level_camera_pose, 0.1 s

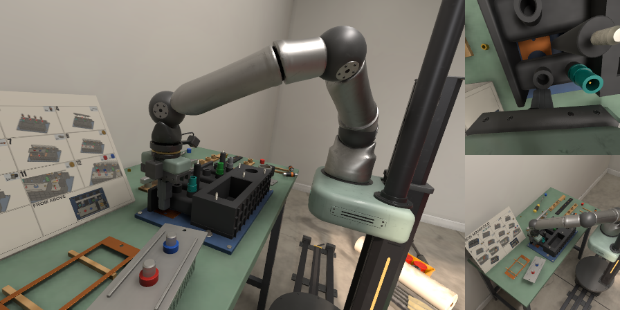R -133 271 498, 0 100 0, 87 0 -48, 0. Base. Camera 311, 3 26 97, 99 -12 0
R467568375500600500587500452000 B500500500

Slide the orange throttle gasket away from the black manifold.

R467570374500600500588500452000
